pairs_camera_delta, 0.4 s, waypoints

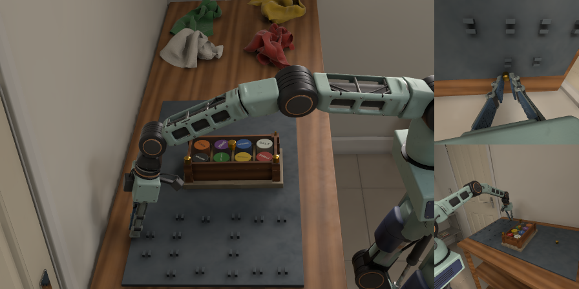R -212 214 1767, -22 81 55, 20 59 -79, 17. Base. Camera 1261, -7 -79 -60

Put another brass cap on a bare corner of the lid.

position x=+8 y=-41 z=-4 grip=-8 | base forward=+0 left=+0 turn_left=+0.0
